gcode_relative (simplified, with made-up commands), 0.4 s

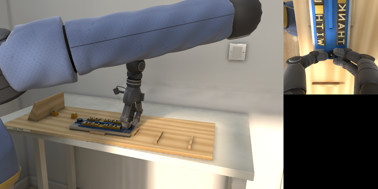R 639 -240 46, -1 10 -99, 100 9 -1, 13, tips 0 -19 159, 15 16 161, -15 17 159. Base. Camera -232 -723 447, 87 42 -26, 44 -90 1

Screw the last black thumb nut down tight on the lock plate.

G91 G1 X-0.1 Y-0.6 Z1.0 A-0.1 B-1.0 C9.2 S13.9
M100 (thumb) 0.0 -4.2 1.2
M100 (index) 0.0 3.1 1.2
M100 (middle) 0.0 6.2 1.8
